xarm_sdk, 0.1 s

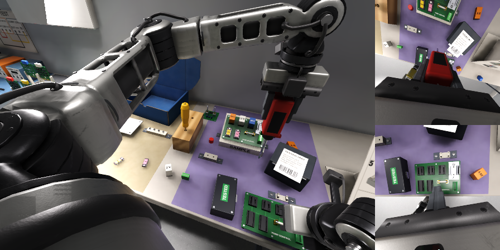R 387 26 909, 28 29 -92, 61 -79 -6, 0. L 485 171 1092, 0 -1 -100, 54 -84 1, 42. Base. Head 48 40. Camera 97 64 1345, 51 57 -64, 75 -67 0
right.set_servo_cartesian([386.9, 25.6, 909.4, -176.1, -23.2, 36.2])
right.set_gripper_position(0)
left.set_servo_cartesian([485.5, 170.6, 1091.7, 179.6, 0.1, 32.5])
left.set_gripper_position(323)
base.move(0.0, 0.0, 0.0)
head.move(48.2, 40.0)

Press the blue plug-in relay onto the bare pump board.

right.set_servo_cartesian([415.9, -25.1, 907.8, -176.1, -18.8, 19.9])
right.set_gripper_position(309)
left.set_servo_cartesian([489.4, 227.4, 1091.9, 180.0, -0.1, 31.7])
left.set_gripper_position(245)
base.move(0.0, 0.1, 0.0)
